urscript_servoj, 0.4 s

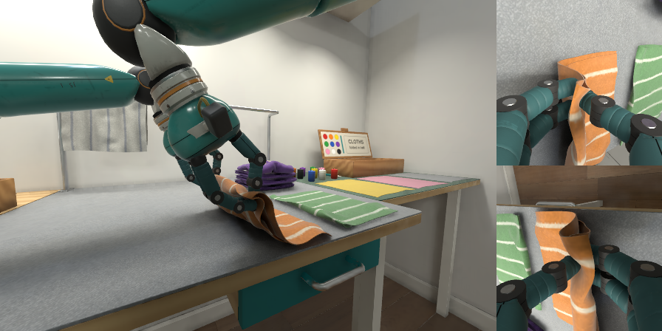R joints 142 24 -97 99 100 -100 -17, 436 -1 858, 24 -49 -83, -37 75 -55, 0, tips 0 -7 143, 12 6 145, -12 9 146. L joints 93 61 -48 98 -93 69 -7, 603 84 857, 26 -49 -83, 37 -74 55, 0, tips 0 6 144, 12 -7 145, -12 -8 145. Torso joints 341. Base. Head 0 5. Camera 181 0 926, 100 0 -9, 0 -100 0
servoj([2.4699, 0.4173, -1.6906, 1.7272, 1.7386, -1.7471, -0.2923]) # right
rq_move(255) # right
set_thumb([0.000, -0.007, 0.143]) # right
set_index([0.012, 0.006, 0.145]) # right
set_middle([-0.012, 0.009, 0.146]) # right
servoj([1.6311, 1.0599, -0.8396, 1.7166, -1.6305, 1.2107, -0.1308]) # left
rq_move(255) # left
set_thumb([0.000, 0.006, 0.144]) # left
set_index([0.012, -0.007, 0.145]) # left
set_middle([-0.012, -0.008, 0.145]) # left
set_torso([0.341])
set_base([0.000, 0.000, 0.0000])
set_head([-0.0001, 0.0864])

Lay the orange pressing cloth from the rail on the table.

servoj([2.4558, 0.2977, -1.7263, 1.6613, 1.7325, -1.7293, -0.2421]) # right
rq_move(254) # right
set_thumb([0.000, 0.004, 0.139]) # right
set_index([0.012, -0.002, 0.141]) # right
set_middle([-0.012, -0.003, 0.141]) # right
servoj([1.5143, 1.1339, -0.8122, 1.7845, -1.6223, 1.1237, -0.1727]) # left
set_thumb([0.000, -0.005, 0.138]) # left
set_index([0.012, 0.001, 0.142]) # left
set_middle([-0.012, 0.001, 0.141]) # left
set_base([0.000, 0.000, 0.0002])
set_head([0.0016, 0.0865])
